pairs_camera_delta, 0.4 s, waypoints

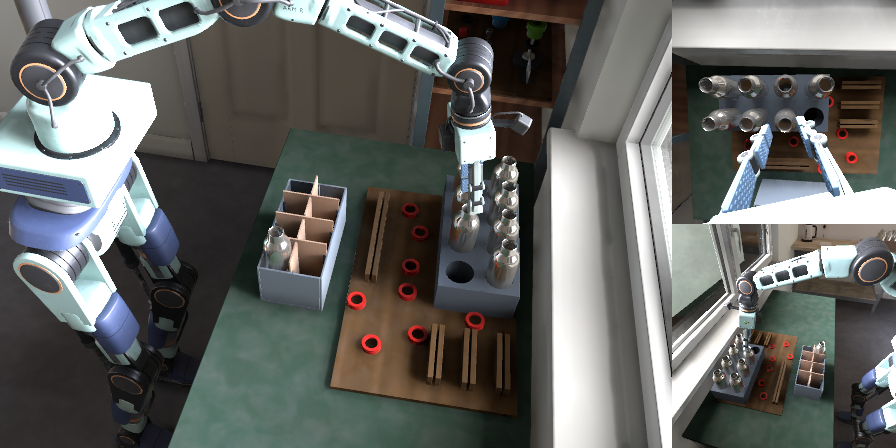R 246 -57 1229, 16 64 75, 9 75 -66, 45. Base. Camera 1101, 1 -66 -75

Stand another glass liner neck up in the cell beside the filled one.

position x=+0 y=+7 z=+7 rotation rx=+0.0 ry=+0.1 rz=-0.1 | base forward=+0 left=+0 turn_left=+0.0
